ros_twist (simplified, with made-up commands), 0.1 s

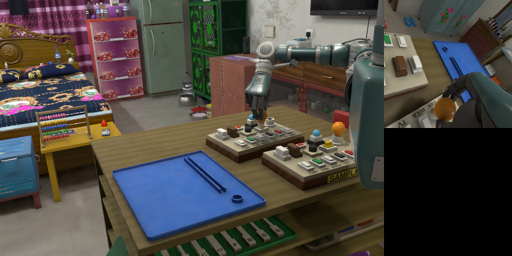R 359 -458 146, 1 1 -100, 18 98 1, 35, tips 15 22 124, 24 72 125, 6 72 125, -10 42 56, -22 42 51. Base. Camera 190 749 528, 32 -89 -33, -95 -32 -6

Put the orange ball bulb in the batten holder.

twist: {linear: {x: -0.010, y: -0.226, z: 0.003}, angular: {x: 0.00, y: 0.00, z: -0.62}}
gripper: {position: 0.020}
thumb: {thumb_x: 0.000, thumb_y: 0.000, thumb_z: 0.000}
index: {index_x: 0.000, index_y: 0.000, index_z: 0.000}
middle: {middle_x: 0.000, middle_y: 0.000, middle_z: 0.000}
ring: {ring_x: 0.000, ring_y: 0.000, ring_z: 0.000}
little: {little_x: 0.000, little_y: 0.000, little_z: 0.000}
cmd_vel: {linear: {x: 0.000, y: 0.000}, angular: {z: 0.00}}
